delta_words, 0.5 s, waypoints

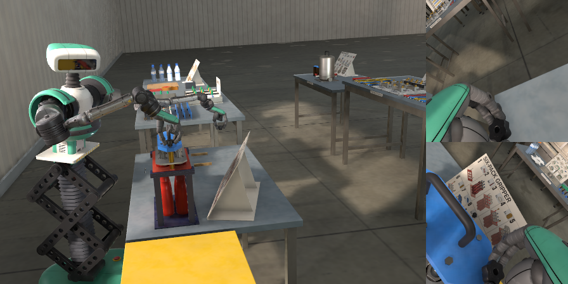R -191 454 1598, 1 100 -1, 88 0 47, 24, tips 15 26 124, 24 65 124, 6 65 124, -10 43 56, -22 42 51. L 10 644 2526, 0 100 1, -92 1 -39, 24, tips 15 -26 124, 23 -65 125, 5 -65 125, -10 -43 56, -22 -41 51. Base. Camera 799, -2 28 96, 100 5 0

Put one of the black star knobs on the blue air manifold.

R down 2 near 2 cw 35 close 14t501522494i499492498m500488495r500500500l501499501 L right 0 tipnear 1 close 15t502479494i499511497m500511496r501501501l501501501 B500500500
